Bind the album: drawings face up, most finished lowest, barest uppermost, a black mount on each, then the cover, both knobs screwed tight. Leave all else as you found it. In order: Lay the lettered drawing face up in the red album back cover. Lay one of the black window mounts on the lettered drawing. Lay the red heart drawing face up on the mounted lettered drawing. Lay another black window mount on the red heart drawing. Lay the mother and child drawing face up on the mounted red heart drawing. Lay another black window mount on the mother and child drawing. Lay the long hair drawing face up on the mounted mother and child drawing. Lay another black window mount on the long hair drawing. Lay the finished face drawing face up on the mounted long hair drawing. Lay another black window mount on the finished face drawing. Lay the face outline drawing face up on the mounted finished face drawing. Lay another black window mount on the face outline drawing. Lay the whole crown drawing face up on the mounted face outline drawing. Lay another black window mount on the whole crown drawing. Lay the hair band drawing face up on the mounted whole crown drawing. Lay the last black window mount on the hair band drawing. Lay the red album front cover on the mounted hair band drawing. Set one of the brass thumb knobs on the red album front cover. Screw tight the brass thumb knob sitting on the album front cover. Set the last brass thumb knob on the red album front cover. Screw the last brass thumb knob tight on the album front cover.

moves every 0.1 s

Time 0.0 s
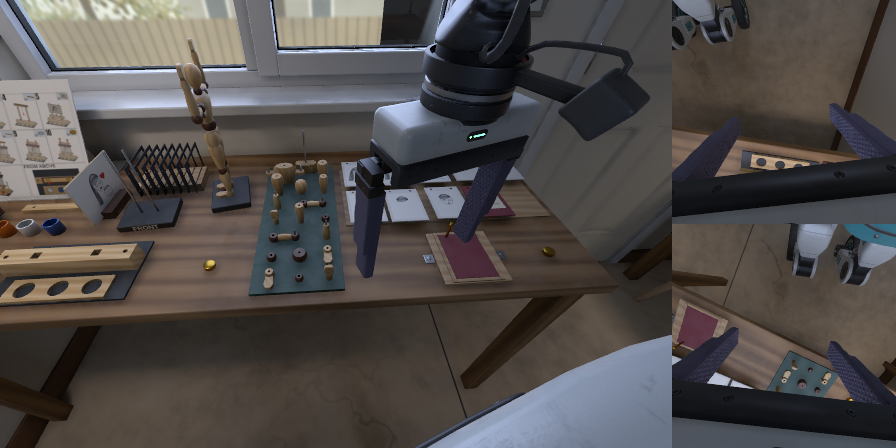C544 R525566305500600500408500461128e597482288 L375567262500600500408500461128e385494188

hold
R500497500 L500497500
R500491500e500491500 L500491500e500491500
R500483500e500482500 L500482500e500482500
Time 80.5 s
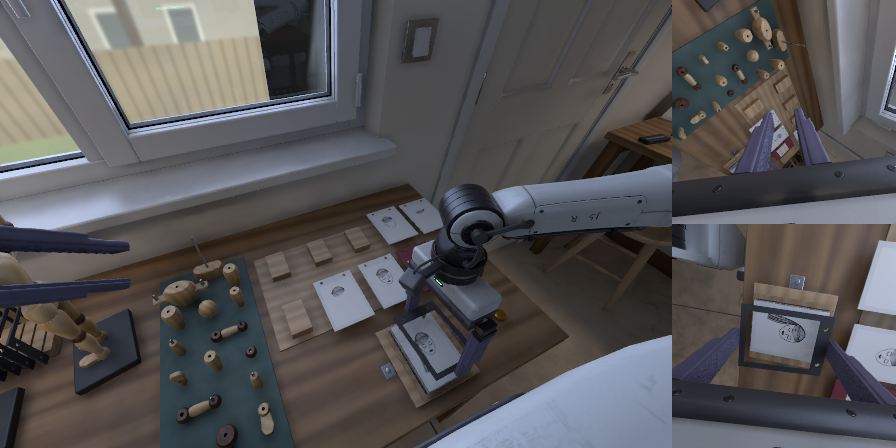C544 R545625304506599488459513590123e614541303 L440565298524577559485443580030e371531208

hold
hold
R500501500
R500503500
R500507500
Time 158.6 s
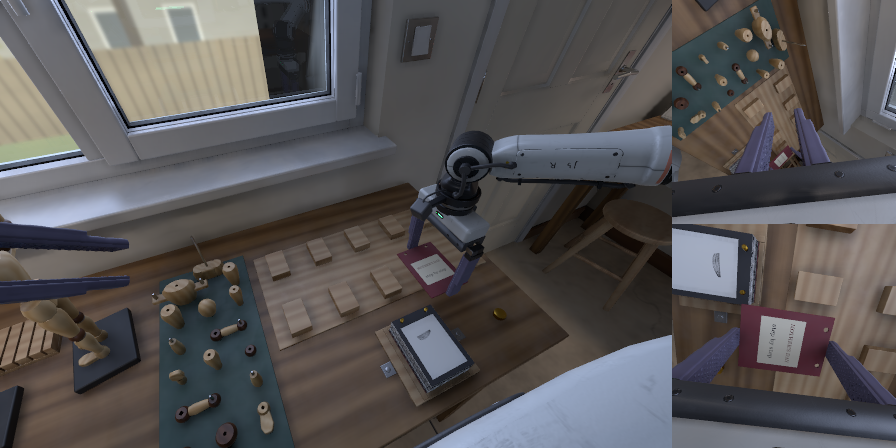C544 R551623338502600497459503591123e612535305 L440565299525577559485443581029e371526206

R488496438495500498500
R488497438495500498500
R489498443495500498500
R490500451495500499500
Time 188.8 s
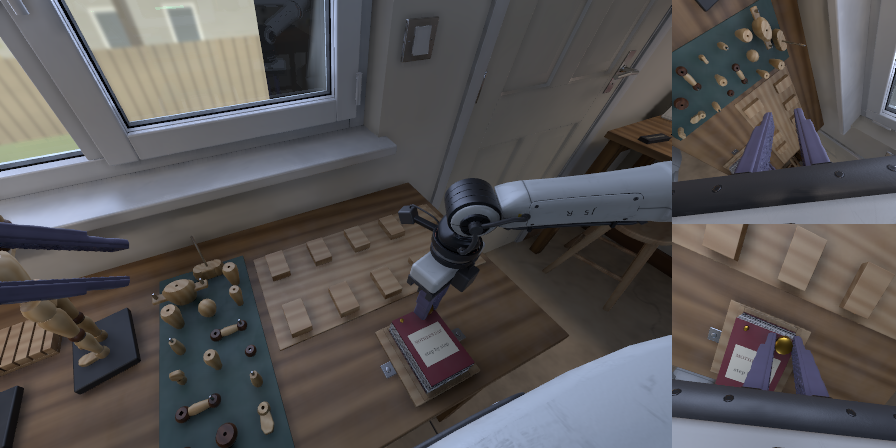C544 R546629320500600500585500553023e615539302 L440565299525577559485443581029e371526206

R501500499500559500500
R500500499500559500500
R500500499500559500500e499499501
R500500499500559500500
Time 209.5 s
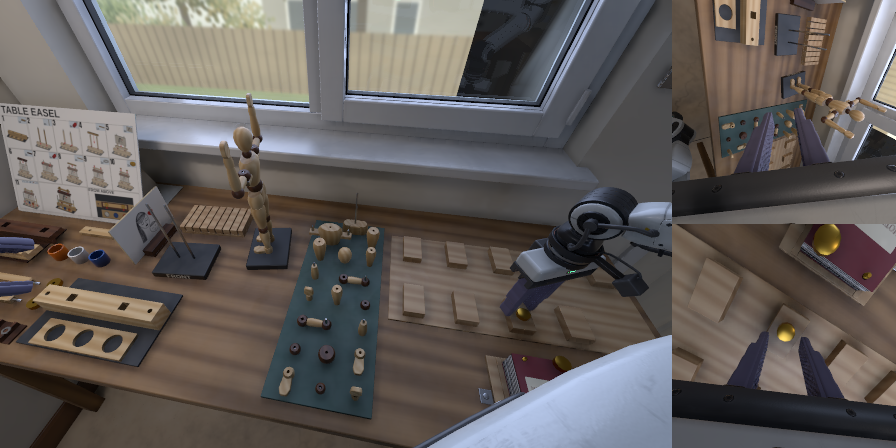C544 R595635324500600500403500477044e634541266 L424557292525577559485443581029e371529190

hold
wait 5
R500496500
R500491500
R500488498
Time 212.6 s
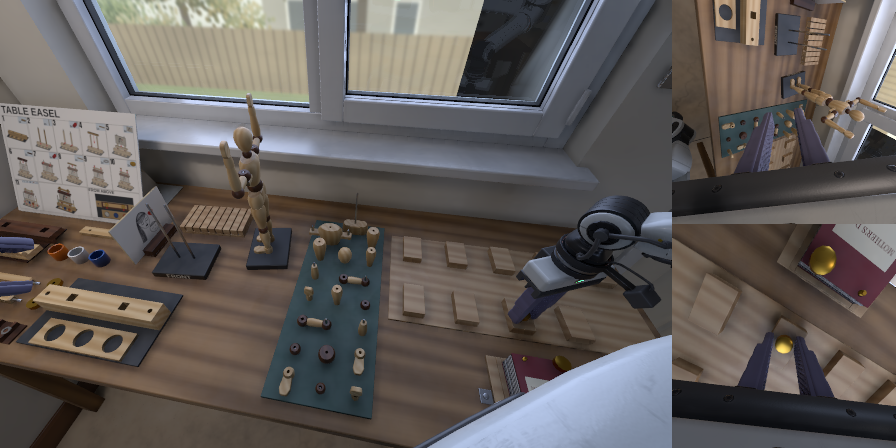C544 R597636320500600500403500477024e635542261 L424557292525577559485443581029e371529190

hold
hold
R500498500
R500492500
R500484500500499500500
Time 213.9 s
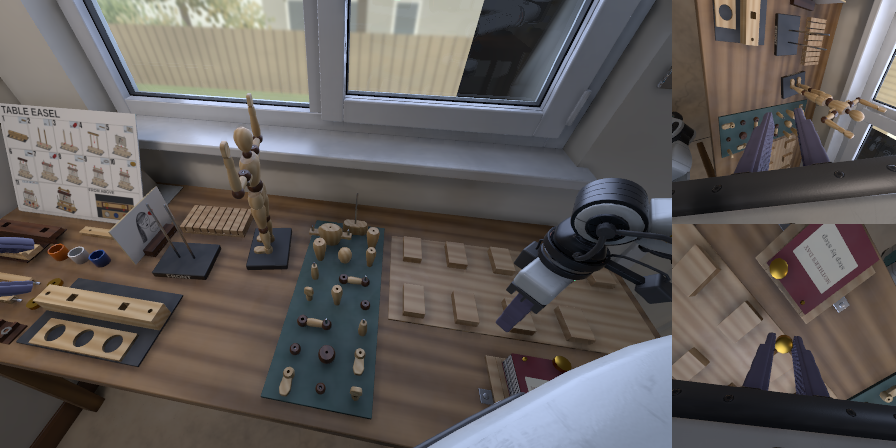C544 R579622310501600500417501444024e635541262 L424557292525577559485443581029e371529190

R495501497500496501500
hold
hold
hold
B496500500
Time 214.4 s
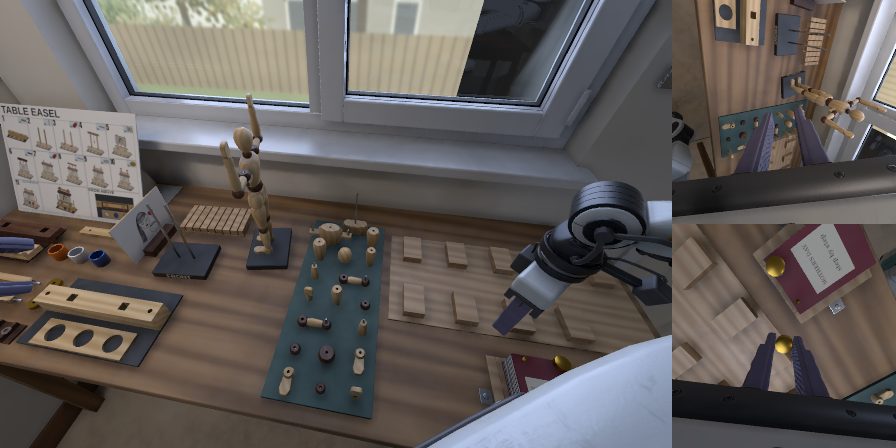C544 R578622309500600500420500441024e635541263 L424557292525577559485443581029e371529190

B484500500
B470500500
B464500500
R501499499 B469500500
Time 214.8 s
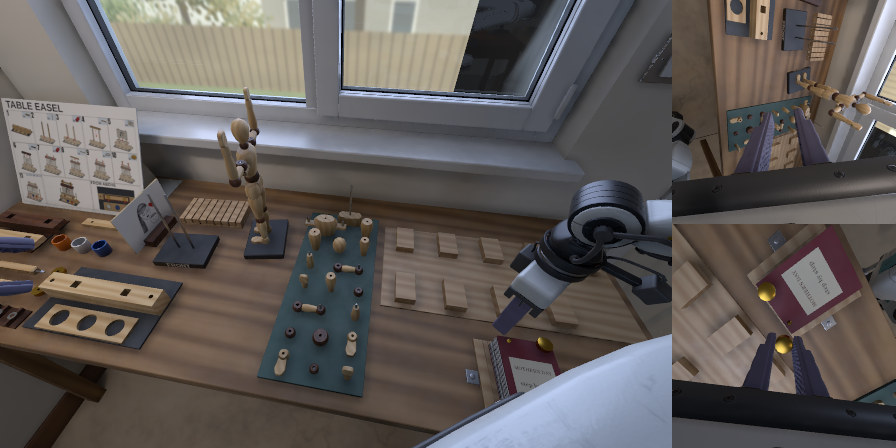C544 R578622309500600500419500441024e635541263 L424557292525577559485443581029e371529191

B483500500
hold
hold
hold
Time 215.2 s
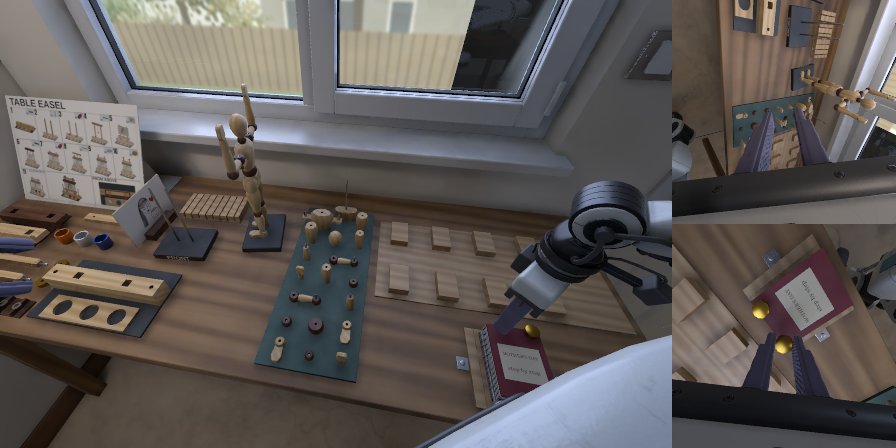C544 R578622309500600500420500441024e635541263 L424557292525577559485443581029e371529190

hold
hold
hold
R500503500
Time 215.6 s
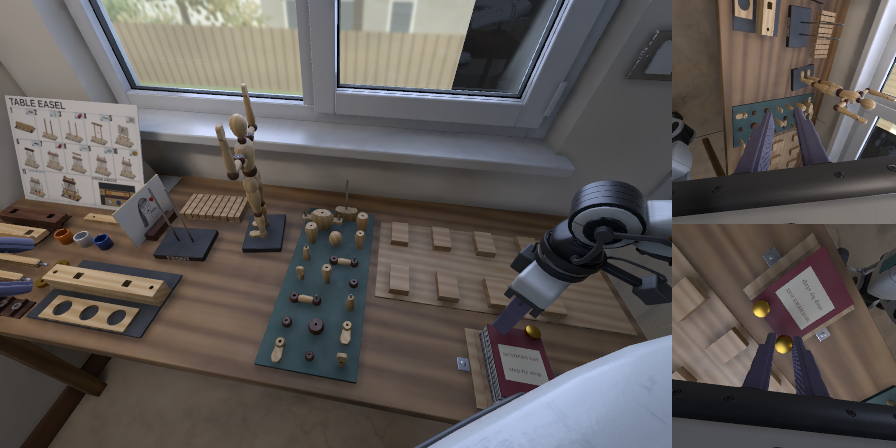C544 R578622309500600500420500441024e635541263 L424557292525577559485443581029e371529190

R500507500
R499507500
R499505500
R500503500
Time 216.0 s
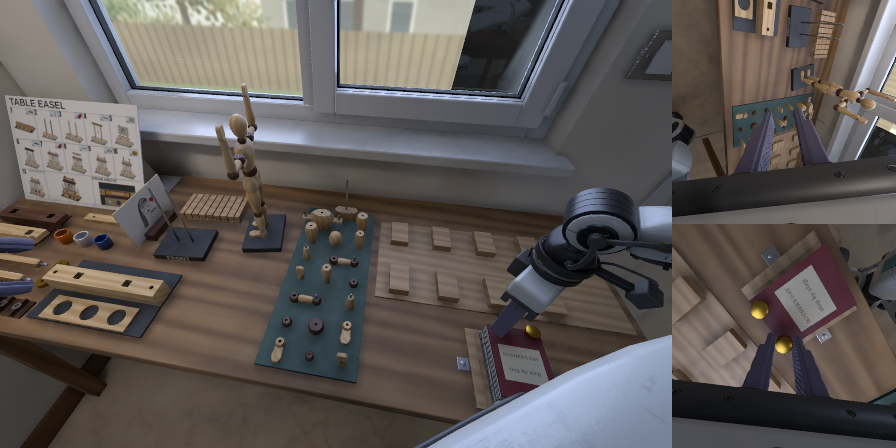C544 R578625309500600500420500441024e635541264 L424557292525577559485443581029e371529190

hold
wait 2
R500501500
R500502500
R500503500
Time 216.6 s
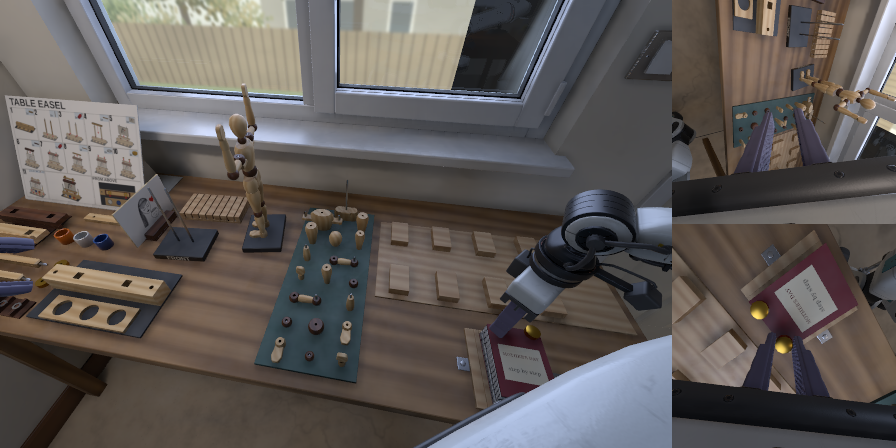C544 R578625309500600500420500441024e635541264 L424557292525577559485443581029e371529190

R500504500
R500504500
R500503500
hold
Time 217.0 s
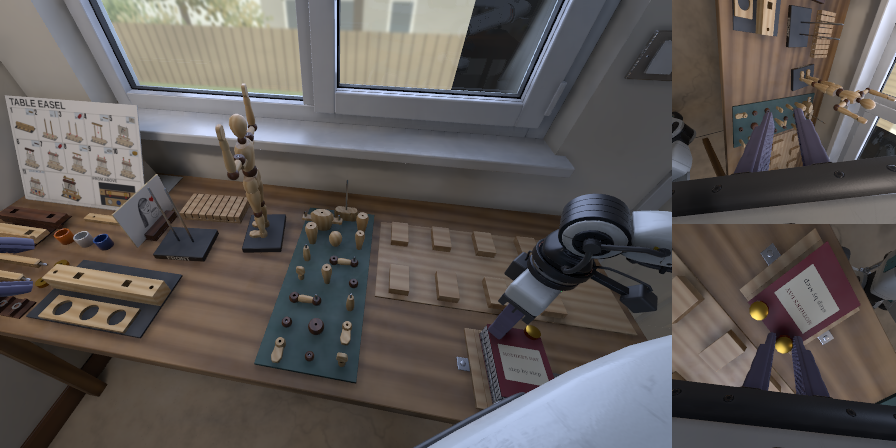C544 R578627310500600500420500441024e635541264 L424557292525577559485443581029e371529190

hold
hold
R500501500500525500500
R500502500500549500500e500502500
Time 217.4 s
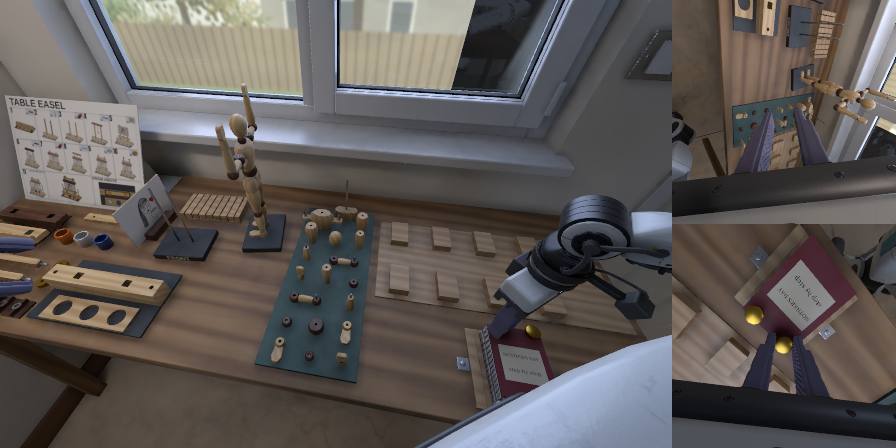C544 R578627310500600500407500463024e635541265 L424557292525577559485443581029e371529190

R500501500500558500500
R500501499500559500500
R500501499500559500500e499503500
R500501499500559500500
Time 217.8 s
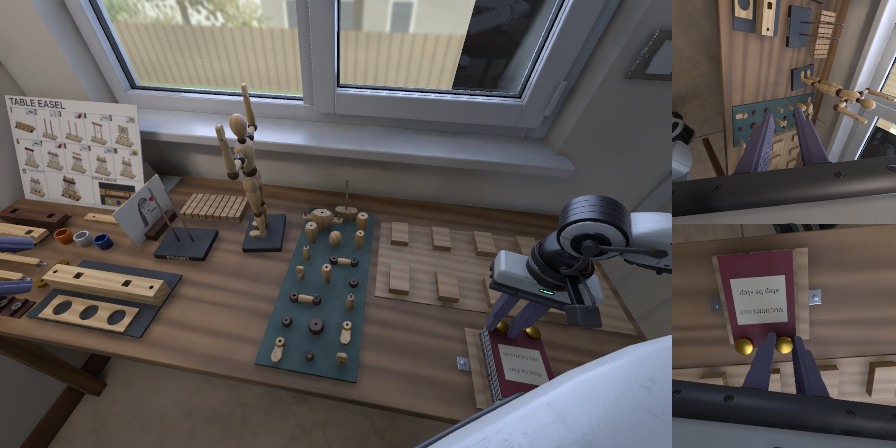C544 R578627310501600500412500548024e635541265 L424557292525577559485443581029e371529190

R500501499500559500500
R500501499500559500500e500503499
R500501499500559501500
R500501499500559501500
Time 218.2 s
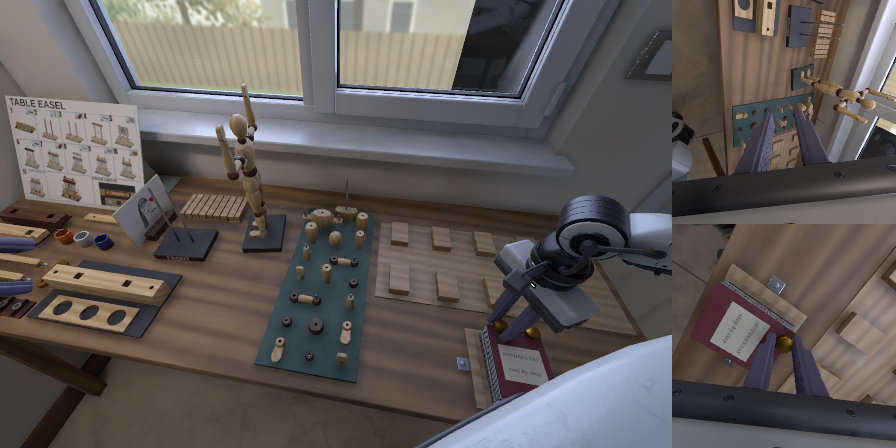C544 R578628310500600500482500598024e635542264 L424557292525577559485443581029e371529190

R500501499500559500500e500503499
R500501499499559500500
R500501499500560501500
R500501499500560500500e500504498
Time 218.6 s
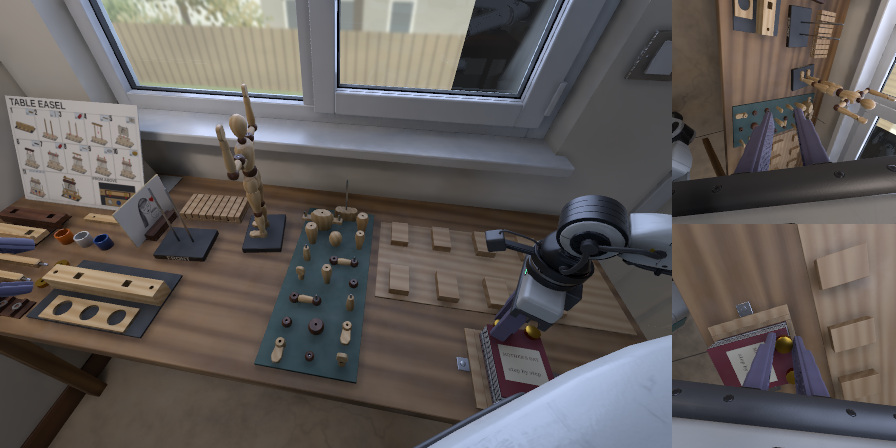C544 R578628310500600500566500576024e635543264 L424557292525577559485443581029e371529190

R500501499499559500500
R500501499500559500500
R500501499500559500500
R500501499500559501500
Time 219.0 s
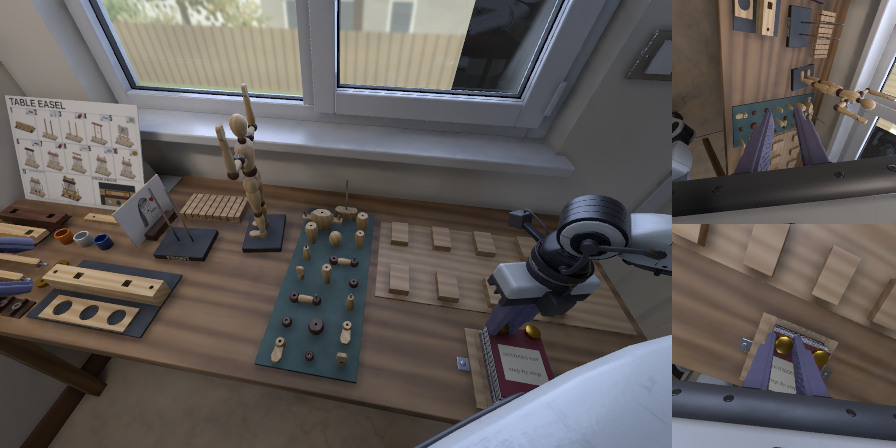C544 R578628310500600500600500508024e635544264 L424557292525577559485443581029e371529190

R500501499500559500500
R500501499499559500500
R500501499499559501500e499504499
R500501499500559500500
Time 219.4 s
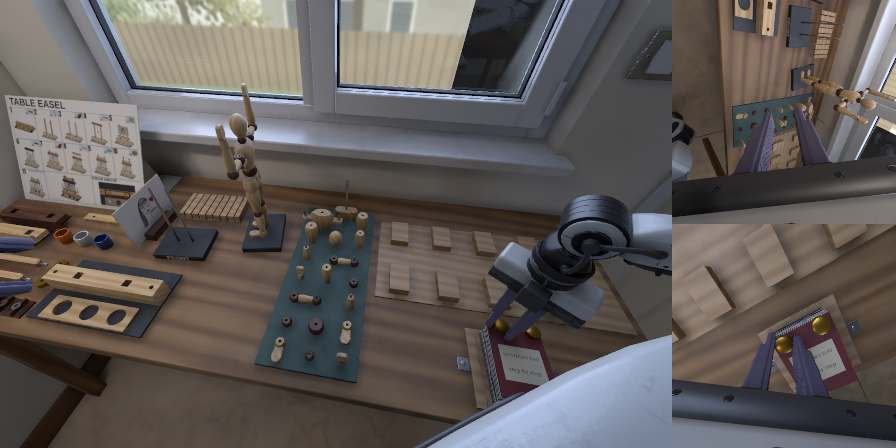C544 R578627310499600500561500420024e635544263 L424557292525577559485443581029e371529190

R500501499500559500500
R500501500500558500510
R500501500500548500509
R500501500500535500500
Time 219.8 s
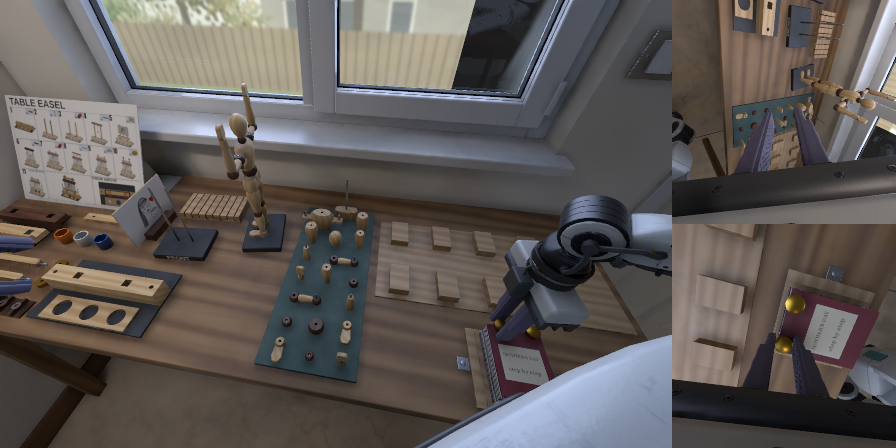C544 R578627310500600500494500400024e635543264 L424557292525577559485443581029e371529190

R500501500500519500500
R500501500500507500500
hold
R500500500
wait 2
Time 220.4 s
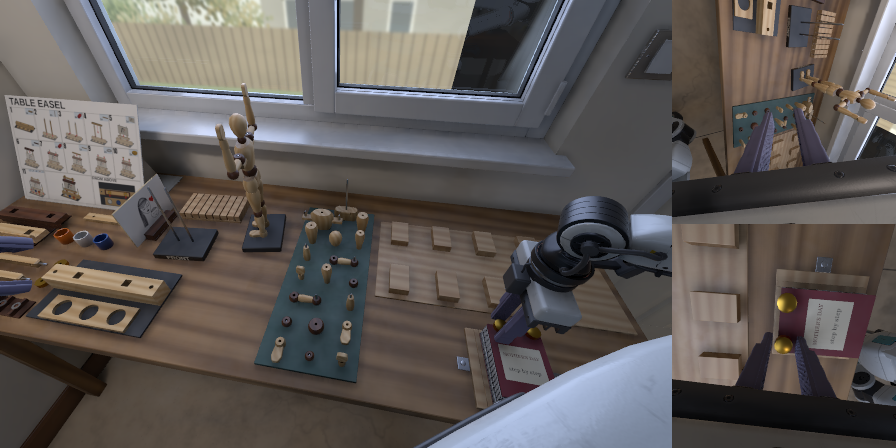C544 R578628309500600500477500403033e635543264 L424557292525577559485443581029e371529190

R500500500500475500500
R500500500500450500500
R500500500500442500500e500498500
R500500500500441500500
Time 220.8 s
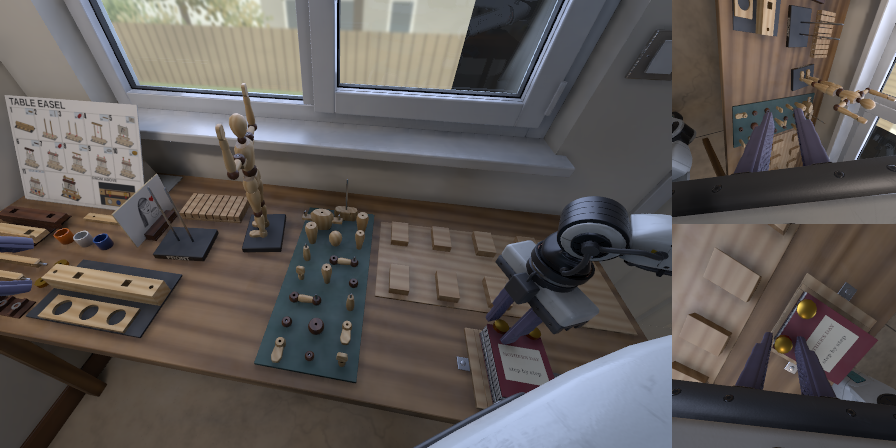C544 R578628309500600500534500406033e635542264 L424557292525577559485443581029e371529190

R500500501500441500500e500499501
R500500500500441500500
R500500500500441500500
R500500500500441500500e500500500
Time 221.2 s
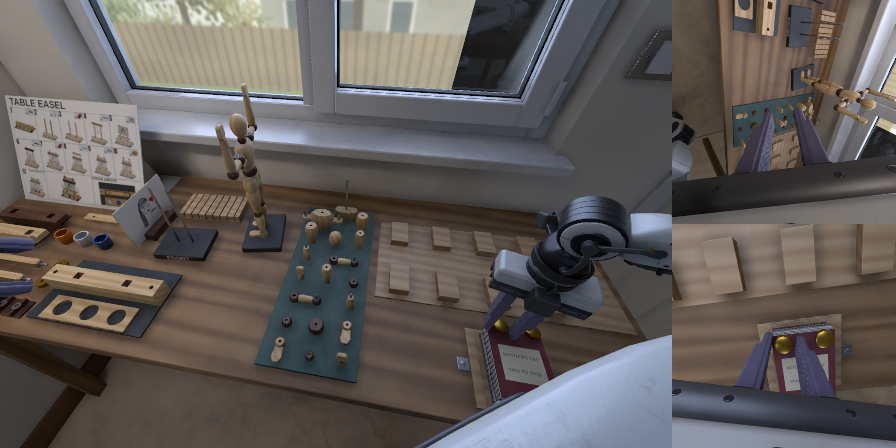C544 R578628309500600500590500457033e635541264 L424557292525577559485443581029e371529190

R500500500500441500500
R500500500500441500500
R500500500500441500500
R500500500500441500500e499500501
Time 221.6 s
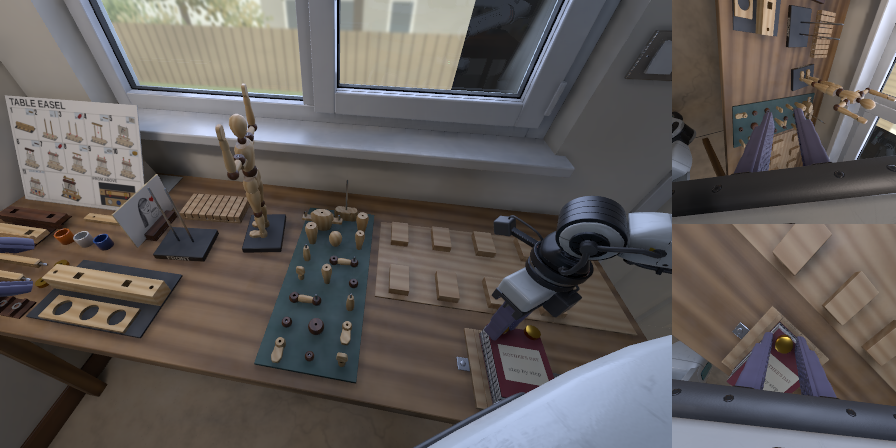C544 R578628309500600500585500553033e635540265 L424557292525577559485443581029e371529190

R500500500500441500500
R500500500500441500500
R500500500500441500500
R500500500500441500500e499501500
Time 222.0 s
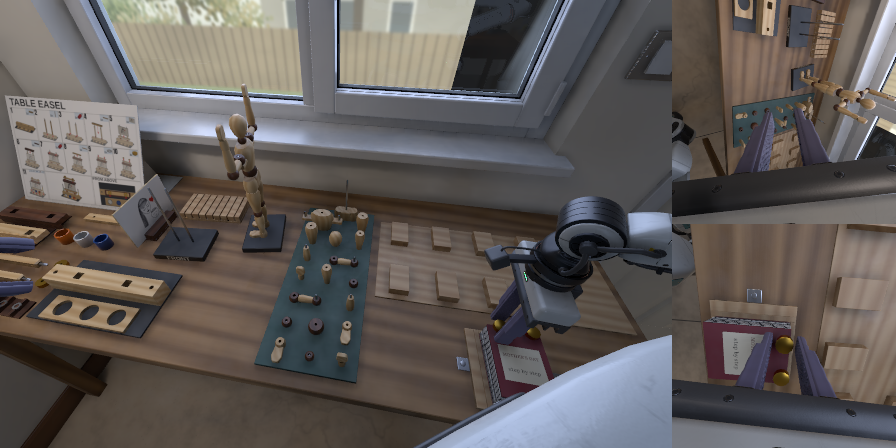C544 R578628309500600500512500599033e635540266 L424557292525577559485443581029e371529190

R500500500500441500500
R500500500500441500500
R500500499500441500500
R500500500500441500500e499500500
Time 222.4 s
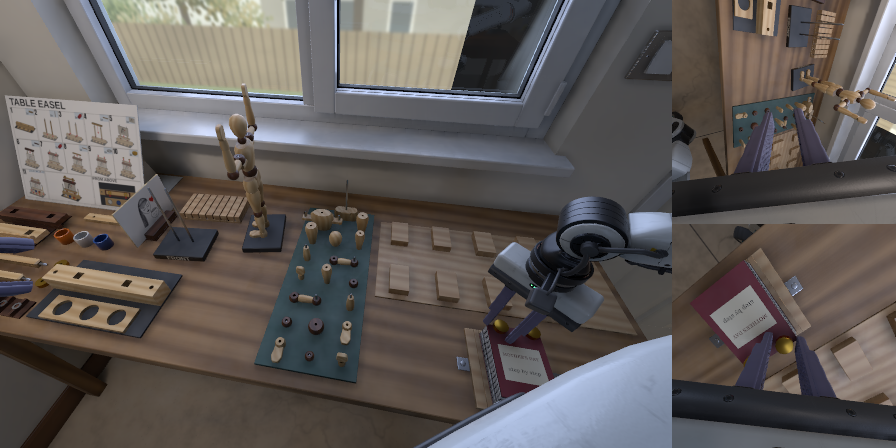C544 R578628309500600500430500572033e635539265 L424557292525577559485443581029e371529190

R500500500500441500500
R500500500500441500500
R500500500500441499500e500500500
R500500500500443499481
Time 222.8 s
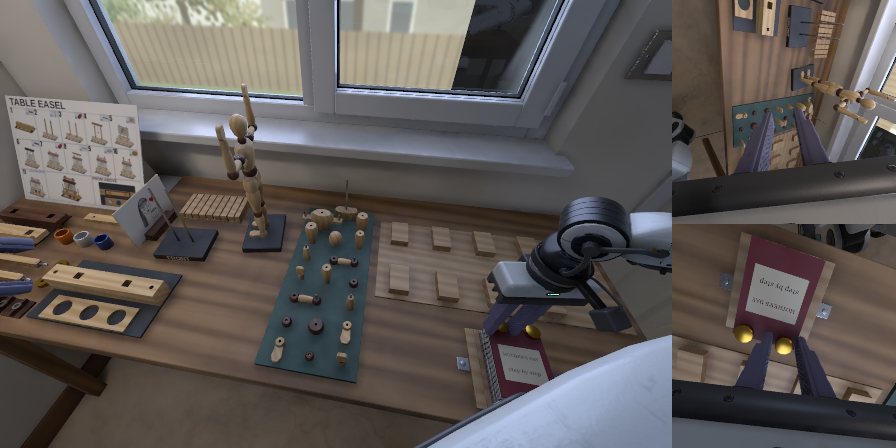C544 R578628309500600500400500491033e635539265 L424557292525577559485443581029e371529190

R500500500500452500500
R500500500500465500500
R500500500500481500500
R500500500500493500500
